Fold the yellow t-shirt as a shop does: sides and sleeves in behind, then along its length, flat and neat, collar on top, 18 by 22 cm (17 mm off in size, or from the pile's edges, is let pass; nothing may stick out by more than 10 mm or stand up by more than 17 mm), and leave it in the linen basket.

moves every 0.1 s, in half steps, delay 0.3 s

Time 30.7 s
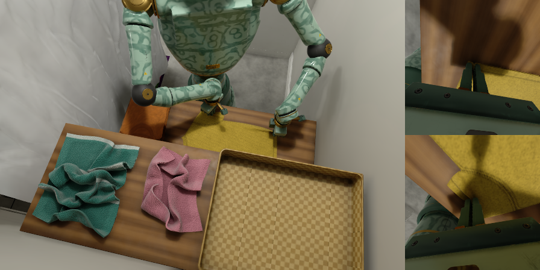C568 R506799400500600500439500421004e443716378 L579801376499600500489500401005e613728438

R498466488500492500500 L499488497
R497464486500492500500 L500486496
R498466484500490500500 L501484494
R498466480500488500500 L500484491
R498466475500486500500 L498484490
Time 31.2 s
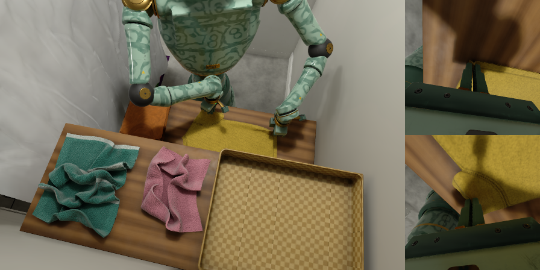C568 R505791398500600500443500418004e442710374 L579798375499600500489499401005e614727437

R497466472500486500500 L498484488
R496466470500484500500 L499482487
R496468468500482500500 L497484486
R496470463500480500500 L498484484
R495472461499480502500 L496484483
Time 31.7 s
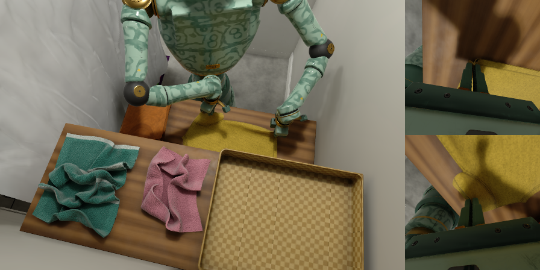C568 R505782392500600500453500412004e440702371 L579794372499600500489500401005e614726435

R494476458499478502500 L497484481
R495478456500478500500 L498488480
R495482456500476500500 L499488478
R494484454500476500500 L496490479
R494488454500476500500 L498492480
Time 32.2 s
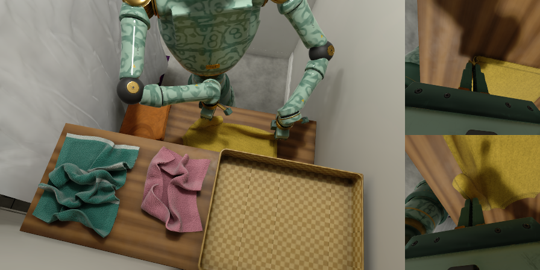C568 R504775381500600500471500404004e438694368 L578790368499600500489500401005e612725431

R496492455500476500500 L498494480
R495498456500476500500 L497498481503500499500
R494502458502476501500 L496500483
R493506460502476501500 L498502484505500498500
R495508461504476500500 L497504486507500499500
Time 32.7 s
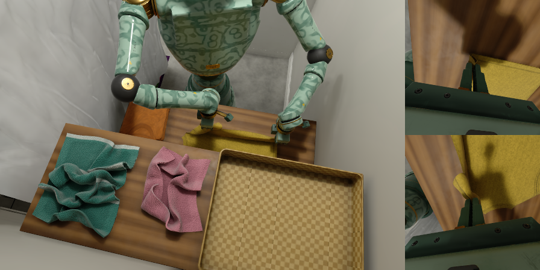C568 R503773370500600500492500400004e436688367 L577789362499600500489500401005e610724426

R496512463505478498500 L499506487510500498500
R496514468505480498500 L500508491512500498500
R495514476505482498500 L499506493512500498500
R497514481505486498500 L498504495509500500500
R498508490503492499500 L501502498505500498500
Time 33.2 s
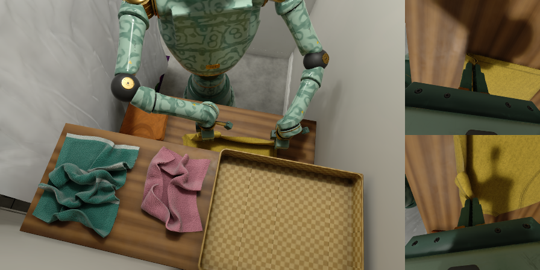C568 R501775360501600504512504401004e437688367 L577790358501600508489508401005e605724420

hold
R500498500500498500500
hold
L499500502
hold
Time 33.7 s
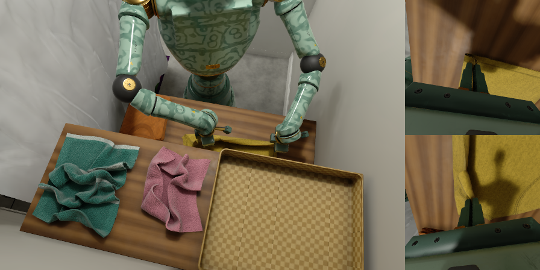C568 R501777357501600507519506402004e437689367 L577791358502599512489512401005e602724417

hold
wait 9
R500506496503494499500 L500502500504500500500
R498514488507488499500 L500506500511500500500
R498520484507486499500 L499510497513500499500
R496524483508484497500 L498510499514500497500
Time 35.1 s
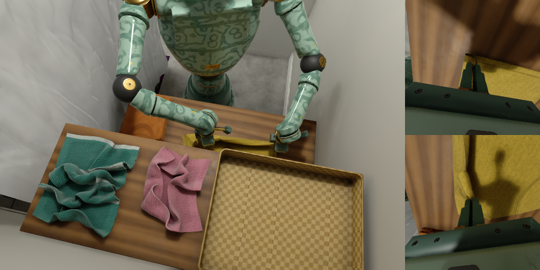C568 R501777357502600507519507402004e437690367 L577791358502599512489513401005e602724417

R497528488510484498500 L499510502517500496500
R497528488510484498500 L500512504517500496500
R498530490510486498500 L501512503517500496500
R500530491509488495500 L500512504516500498500
R500530496508490497500 L500508504514500497500
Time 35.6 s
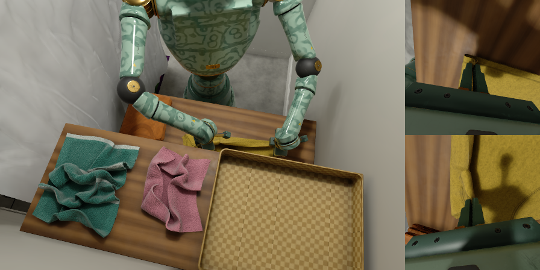C568 R501784353502599515532514406004e441695368 L577794358503597526490526404005e594723410

R499528497506492496500 L499508506512502498500
R498528499505492498500 L500508504510502498500
R499526497505494498500 L500508504510500498500
R501524498503496499500 L498506504
R499522497501498498500 L500506504503500499500
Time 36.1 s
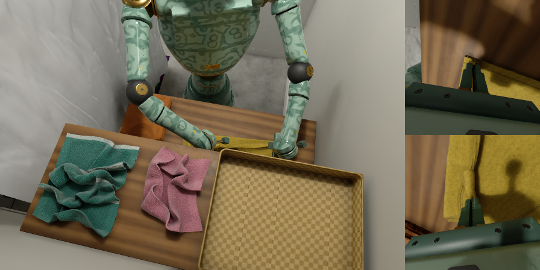C568 R500791351504597523541519411004e445701370 L577797359505592538490538408005e586721405

R499518502500498500500 L499504502
R499514502 L500502500502500501500
hold
R500502500 L500500500
hold
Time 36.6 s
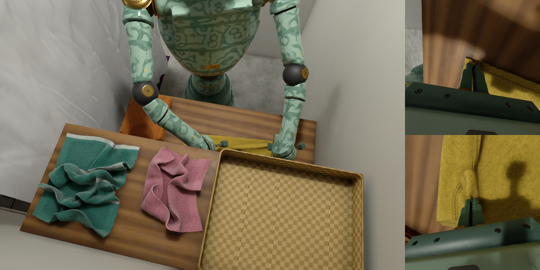C568 R500797351504597525544521413004e448705372 L577798359506591541490542410005e582721403

hold
R498488510 L500498504498500499500
R496474520497502501500 L500496509494500499500
R498464521495504502500 L502492510488500502500
R501460518492508503500 L500488509483500504500
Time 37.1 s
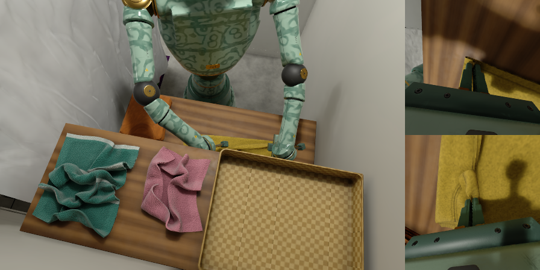C568 R500797351504597525544521413004e448705372 L577798359506591542490542410005e583721403

R502458520490512502500 L501488507481500503500
R501456527488516503500 L502488510481500503500
R504458532488520503500 L502488512481500505500
R506462537489524504500 L501488513479500504500
R505468544491528505500 L503492514480500502500
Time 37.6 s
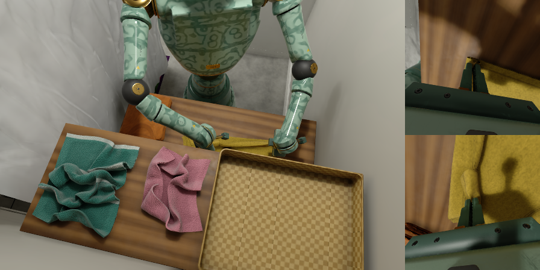C568 R500787357503599516536514408004e440696369 L577796361504596528489529405005e596724413

R505472548491530505500 L502492516481500503500
R505476548489532504500 L501494518483500504500
R505482548490534502500 L501496518485500504500
R505490548492532503500 L502498516488500503500
R504494545495530502500 L503498514488500502500
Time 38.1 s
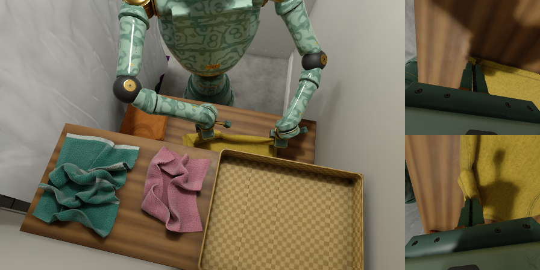C568 R501779368501600506511506401004e437691367 L578794365502599511489511401005e606726424

R504498541495528502500 L501500513491500500500
R505500535496524500500 L502500512493500501500
R503502528497518501500 L500500509
R503502519500512500500 L501500507497500501500
R500502509500506500500
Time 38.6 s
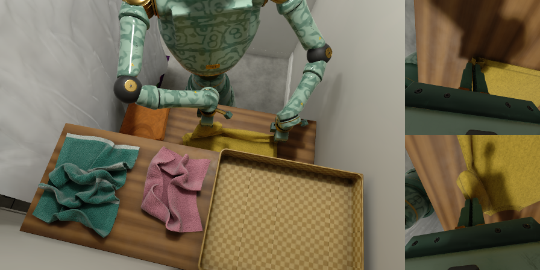C568 R503778378500600500486500401004e438692368 L578794369500600502489502401005e611726431

R500500504
hold
hold
hold
hold
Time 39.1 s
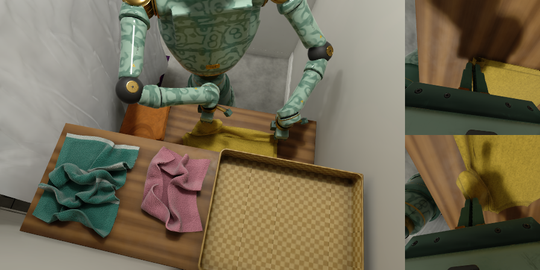C568 R503778381500600500480500402004e438694368 L578794370499600500489500401005e612726432

hold
R500500500500502500500
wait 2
R500502504500502500500 L499500502
R500504511500506500500 L500502504
R502508516500508500500 L499502506
R503510519498510499500 L501502507
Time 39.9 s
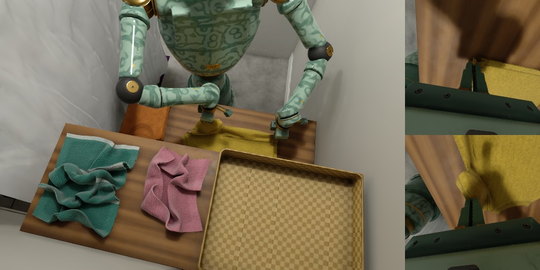C568 R503779381500600500479500402004e438694368 L578794370499600501489500401005e612726432

R503512519498512499500 L501502507
R502514520500514500500 L501502507
R501514522500514500500 L500502509
R503514523500514500500 L500504509
R504516526500514500500 L500504509
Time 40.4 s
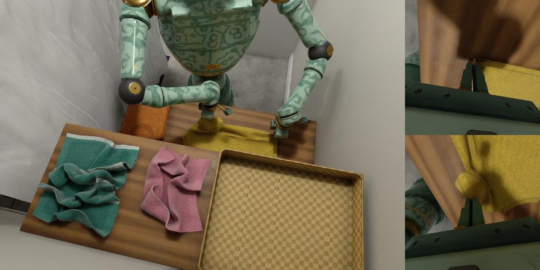C568 R504781386500600500470500405004e439698369 L578794371499600501489500401005e613726434

R505516524500516500500 L500502509
R502516525500516500500 L500502509
R503514523500514500500 L500504509
R502516525500514500500 L500504509
R503514523500514500500 L500502509
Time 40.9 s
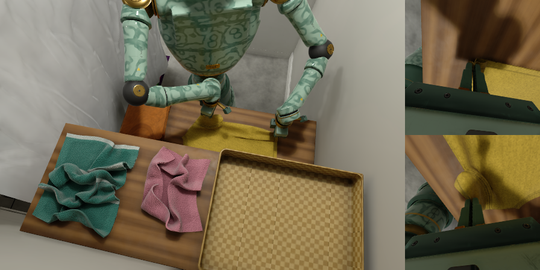C568 R505786392500600500458500409004e441703371 L579795373499600500489500401005e613726435

R504514521500512500500 L500502509
R503512519500512500500 L501502507
R502510516500510500500 L501502507
R503508514500508500500
R500504509500506500500 L500502504
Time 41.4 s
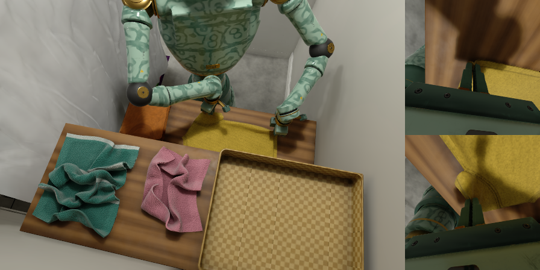C568 R505790397500600500448500415004e443708373 L579796375499600500489500401005e614726437

R500502504
R499500502
hold
L500498500
hold
R498494495500498500500 L499498497
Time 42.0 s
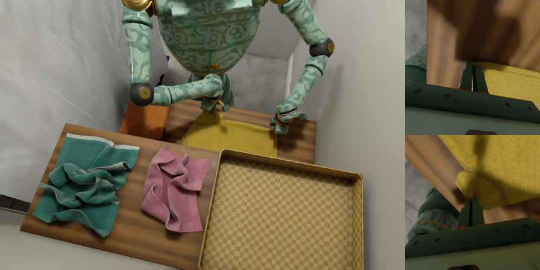C568 R506791399500600500444500417004e443710374 L579797376499600501489500401005e614726438

R493488486500496500500 L499500493
R492482479500494500500 L498498490
R494480480500492500500 L498494490498500499500
R498478480500488500500 L500490491
R499476478500484500500 L500488491
R496476474500482500500 L498488490
R496478470500480500500 L498488488
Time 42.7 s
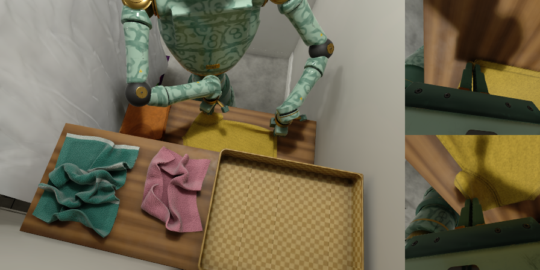C568 R504787395500600500449500414004e441705372 L579796374499600500489500401005e614726436

R496480468500478500500 L498490488
R496480463500478500500 L499490487
R494484463499476502500 L497492486
R495486461500474500500 L497492486
R495490461500474500500 L497494486
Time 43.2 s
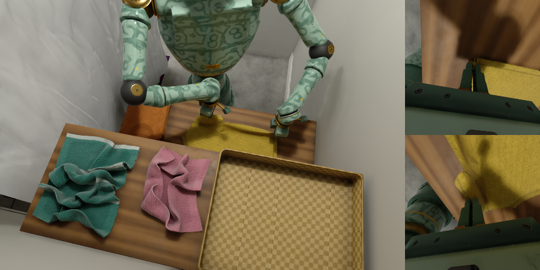C568 R504782388500600500465500406004e439698369 L578794371499600500489500401005e613725434

R495492461500474500500 L497496486
R496496459499474502500 L498498484
R495500461500472500500 L497498486
R495502461498472499500 L499500487
R493504460498474499500 L499500487
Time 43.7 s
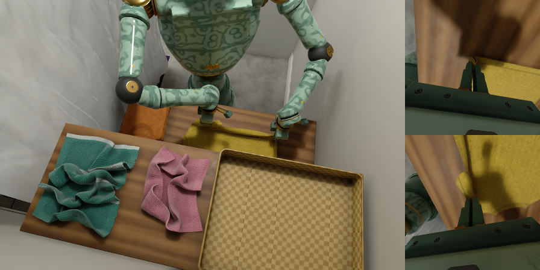C568 R503779377500600500487500401004e438692368 L578792367499600500489500401005e611725430

R495508461500474500500 L499502487
R497512462500474500500 L499504487
R496514463499476502500 L498506488
R495516465499478502500 L498506490
R496518468500478500500 L497508492
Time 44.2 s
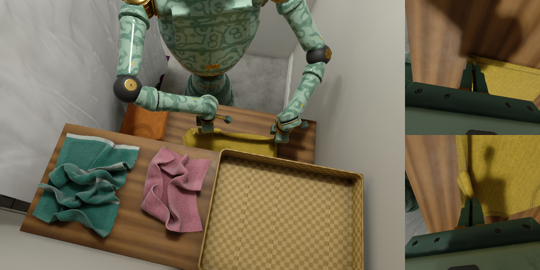C568 R501780367500600500511500401004e438690367 L578793364499600500489500401005e609726428

R495522472500480500500 L500508491
R496524474500482500500 L500508491
R498526475498482499500 L499510493
R497528477498484499500 L498510495
R497530481500486500500 L499510497
